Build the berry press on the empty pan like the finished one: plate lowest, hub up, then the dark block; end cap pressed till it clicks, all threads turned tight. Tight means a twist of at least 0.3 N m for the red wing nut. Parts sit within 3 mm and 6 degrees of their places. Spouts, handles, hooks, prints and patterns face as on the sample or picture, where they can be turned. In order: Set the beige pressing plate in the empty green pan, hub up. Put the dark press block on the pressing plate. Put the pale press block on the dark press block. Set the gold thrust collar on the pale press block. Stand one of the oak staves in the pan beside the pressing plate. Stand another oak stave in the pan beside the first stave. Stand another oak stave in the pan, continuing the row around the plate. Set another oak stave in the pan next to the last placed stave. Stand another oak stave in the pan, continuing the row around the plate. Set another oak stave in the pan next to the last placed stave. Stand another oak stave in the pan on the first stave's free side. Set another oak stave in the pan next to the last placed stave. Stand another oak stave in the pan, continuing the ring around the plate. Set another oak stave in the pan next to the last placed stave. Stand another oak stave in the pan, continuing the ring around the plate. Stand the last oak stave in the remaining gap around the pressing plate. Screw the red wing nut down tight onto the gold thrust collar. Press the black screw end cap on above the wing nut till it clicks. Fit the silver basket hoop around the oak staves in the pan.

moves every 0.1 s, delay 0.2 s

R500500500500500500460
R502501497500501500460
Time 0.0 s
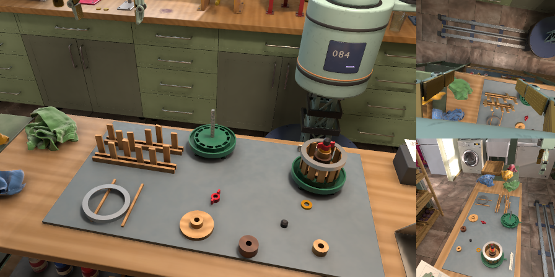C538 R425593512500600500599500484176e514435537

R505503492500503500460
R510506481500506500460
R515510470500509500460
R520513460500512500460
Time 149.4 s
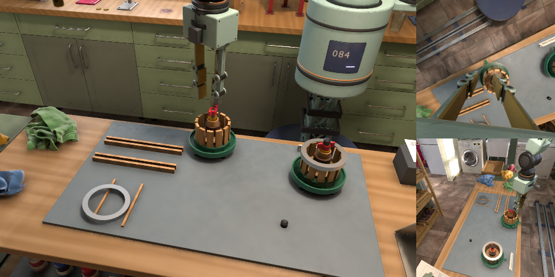C538 R501628465499600500573500431046e536435495

R507500486500493500500
R501500484500492500500
R495500484500492499500
R490501481499493500500
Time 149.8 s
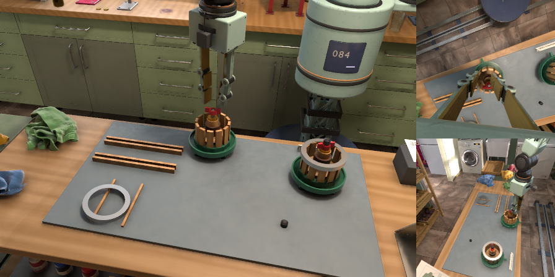C538 R505628460499600501579501439044e539435491

R490501483499493500500
R490500484499493500500
R489500485499493500500
R488501486499493500500
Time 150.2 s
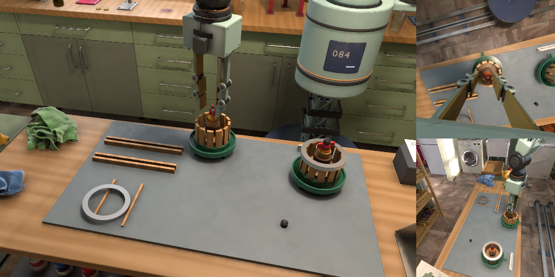C538 R502628454500600501585500447046e539438488

R486501491499493500500
R485501497499493501500
R484500502499492501500
R485500505499492501500
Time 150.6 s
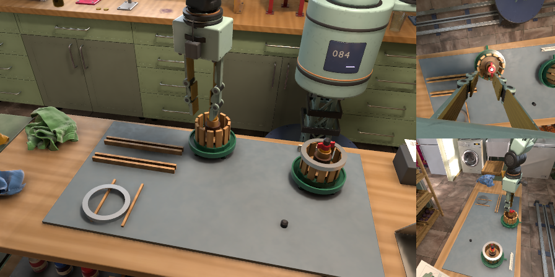C538 R496629448501600501591500458046e537440487

R487500508500493501500
R492500511500493501500
R497500510500494501500
hold
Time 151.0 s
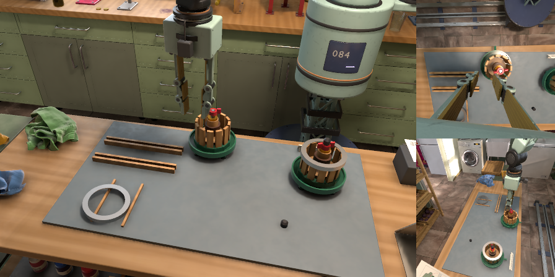C538 R490629451500600500595500468046e534441489

hold
hold
R502500506500497500500
R503500512500494500500
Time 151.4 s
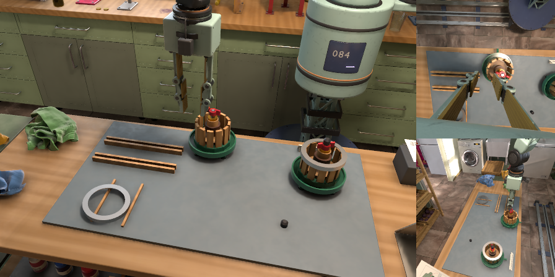C538 R490629453500600500596500472046e533441490

R504500516500493500500
R503501515500493500500
R505501514501492499500
R507500511501492499500
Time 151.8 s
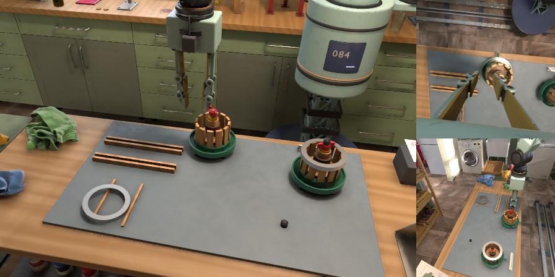C538 R491629457499600499598501479046e533439492

R511500506501493500500
R515500501500493500500
R516500497500492500500
R515500495501492500500
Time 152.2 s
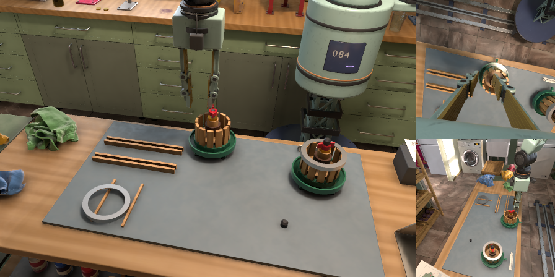C538 R495629461500600500599500490046e534438494

R512500491501493499500
R509500486500493499500
R504500482500493499500
R502501480500492500500
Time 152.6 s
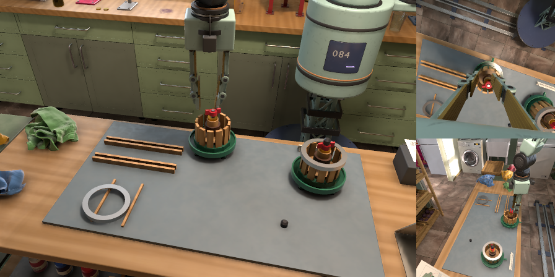C538 R500629459499600500600501500045e537437491

R502501481499492500500
R502500481499493500500
R500500482499493500500
R497501483499493500500
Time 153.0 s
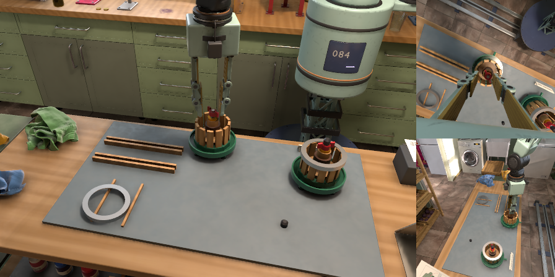C538 R502629451500600500599500512046e539438487

R492501487499493500500
R487501490500493500500
R485501493500493500500
R485500495499492500500
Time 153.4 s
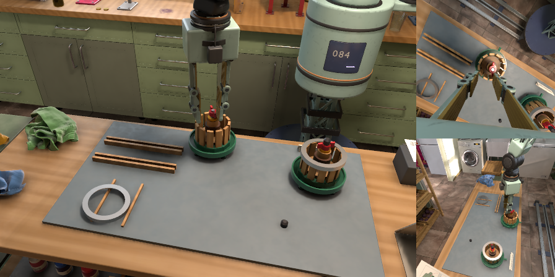C538 R500629445500600501597500522046e540440484

R486500501499492500500
R488500507499493500500
R492501512499493501500
R493500514499493501500
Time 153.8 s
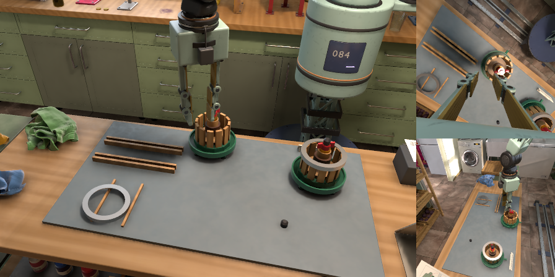C538 R494629443501600501595499532046e537443484

R494500514500493501500
R494500514500492500500
R496500514500492500500
R499500514501493500500
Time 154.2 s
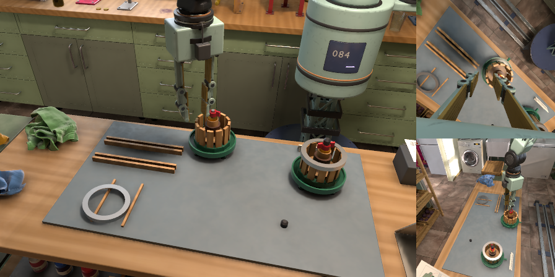C538 R491630449500600500590500543046e534442487

R506500511501493500500
R511501510501493500500
R514500508500492501500
R515500505500492500500
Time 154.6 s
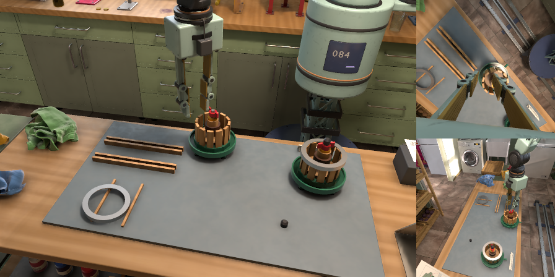C538 R492630454500600500585500552046e533441490

R516500500501493500500
R516501494501493499500
R515501489500493499500
R513501486500493499500
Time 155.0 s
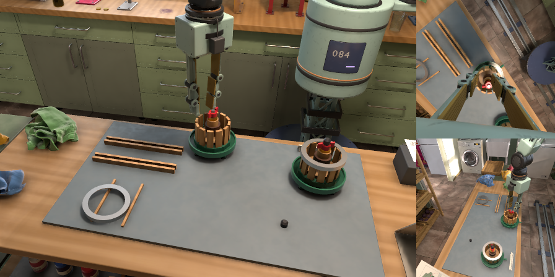C538 R497630456499600500579501561045e536439490

R512500486500493500500
R513500485500492500500
R511500486500493500500
R507501485500493499500
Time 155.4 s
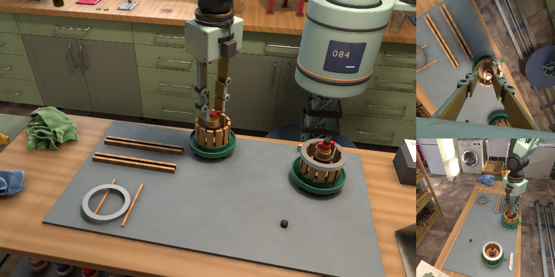C538 R503630450499600500572500569046e539439486

R501501485500493499500
R496501485499492499500
R493500486499492500500
R490500487499493500500
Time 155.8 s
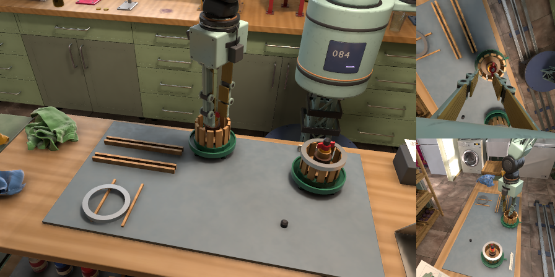C538 R505630444500600501564499577046e542440482

R488500492499493500500
R486500498499493500500
R487500504499493500500
R487501506499493501500
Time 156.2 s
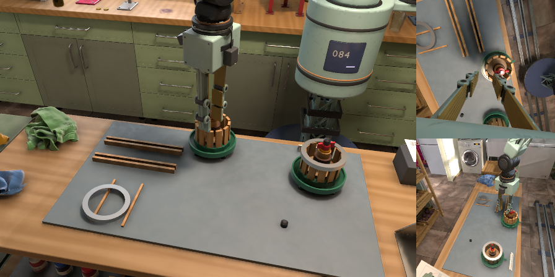C538 R502630440500600501556499583046e541442481

R486501508500492501500
R486500508500492501500
R488500508500493500500
R492501510500493500500
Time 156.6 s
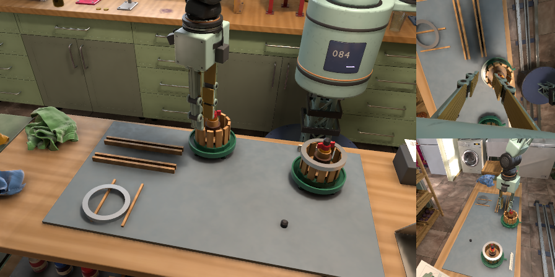C538 R496631443500600500546500589046e537443483

R497501513500493501500
R503501515500492501500
R507500515500492501500
R509500513501493500500
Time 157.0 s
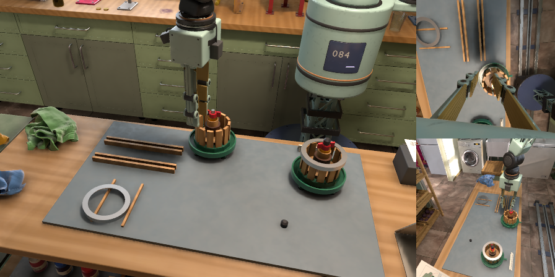C538 R493631446500600500538500593046e535443486

R512499509501493500500
R515500505501493499500
R511500502
hold
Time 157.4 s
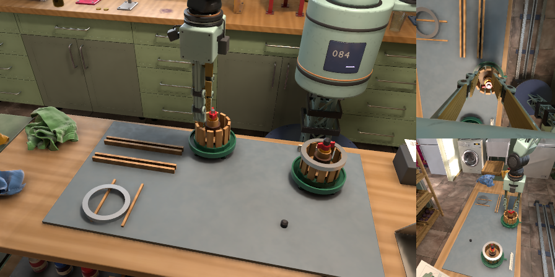C538 R497631452499600499526501597045e536441488

hold
R500500500500500500500
hold
hold
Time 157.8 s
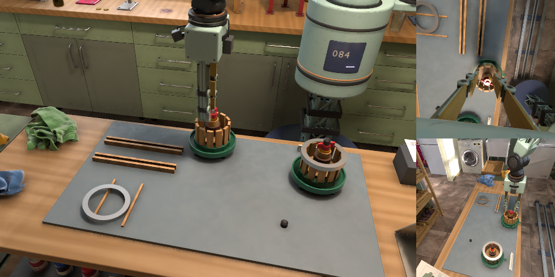C538 R499631452500600500524500597046e537440487

R508500498500497500500
R514501497500494500500
R513502501
R506504506
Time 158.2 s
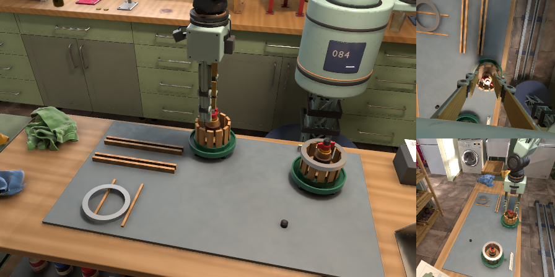C538 R501631452500600500521501598046e537440487

R501503506500500499500
hold
hold
R500500500500500500467
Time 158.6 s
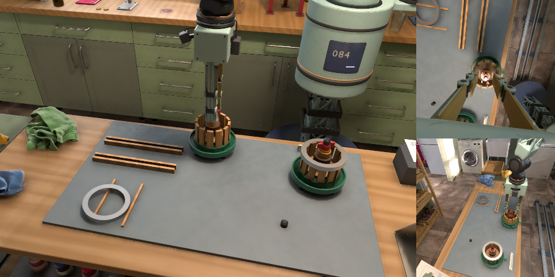C538 R503632453500600500518500598046e538440486

hold
hold
hold
hold
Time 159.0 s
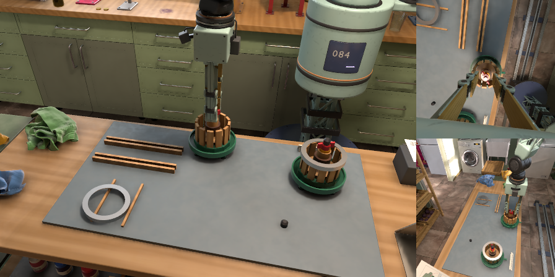C538 R503632453500600500518500598038e538440486

hold
hold
hold
R500500500500502500490
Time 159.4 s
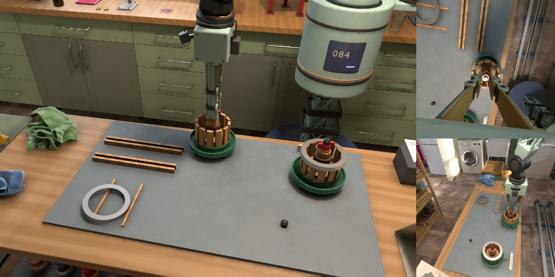C538 R503632453500600500518500598020e538440486

R500500500500510500500
R500501500500519500500
R500502500500529500500
R500502500500536500500
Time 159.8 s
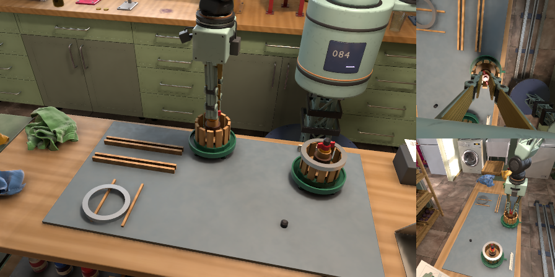C538 R503632453500600500524500597019e538440486

R500503500500539500500
R500504500500538500500
R500504500500533500500
R500504500500526500500
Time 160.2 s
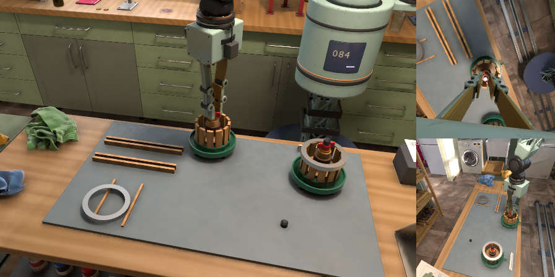C538 R503632453500600500571500570019e538440486

R500504500500515500500
hold
hold
R500504500500508500500
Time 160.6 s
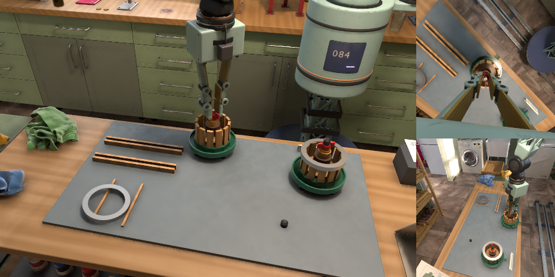C538 R503632453500600500589500545019e538440486

R500505500500516500500
R500505500500520500500
R500505500500520500500
R500505500500513500500
